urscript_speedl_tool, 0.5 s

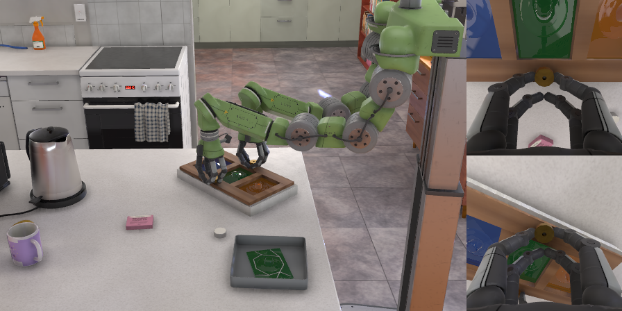R 55 856 1793, 0 100 0, 93 0 -37, 24, tips 18 -20 146, 18 20 146, -18 7 143, -18 -7 142. L -85 855 1676, 0 100 0, 66 0 -75, 24, tips 18 20 146, 18 -20 146, -18 -8 143, -18 8 143. Base. Camera 918, -1 42 91, 100 1 0

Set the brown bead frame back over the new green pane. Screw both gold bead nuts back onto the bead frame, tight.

speedl(in_tool([0.018, -0.030, 0.000, 0.00, 0.01, 2.09]), a=5) # right
rq_move(234) # right
set_thumb([0.000, -0.011, 0.004]) # right
set_index([0.000, 0.017, 0.006]) # right
set_middle([0.000, 0.016, 0.003]) # right
set_ring([0.000, -0.016, 0.005]) # right
speedl(in_tool([0.017, -0.031, 0.001, 0.01, 0.00, 2.10]), a=5) # left
rq_move(234) # left
set_thumb([0.000, 0.009, 0.003]) # left
set_index([0.000, -0.012, 0.005]) # left
set_middle([0.000, -0.010, 0.003]) # left
set_ring([0.000, 0.010, 0.003]) # left
set_base([0.000, 0.000, 0.000])
